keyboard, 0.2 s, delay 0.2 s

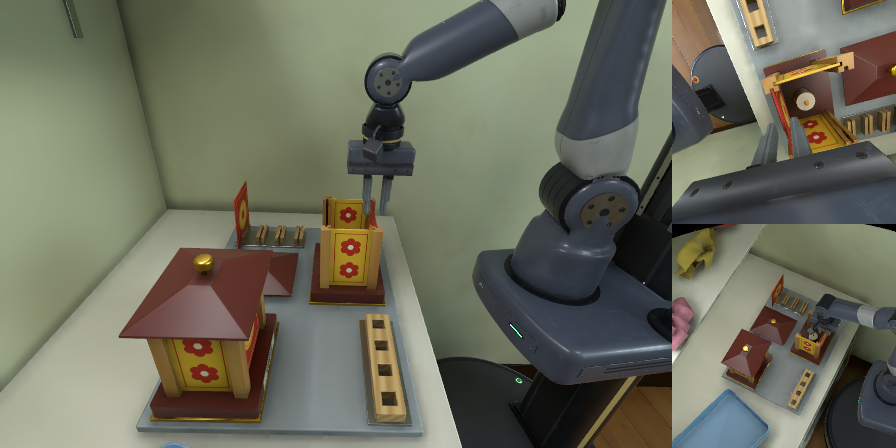R 83 291 568, 0 100 1, -100 0 -1, 20. Base. Camera 477, 2 50 86, 100 -4 0

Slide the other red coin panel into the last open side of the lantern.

> a37 r3 w18
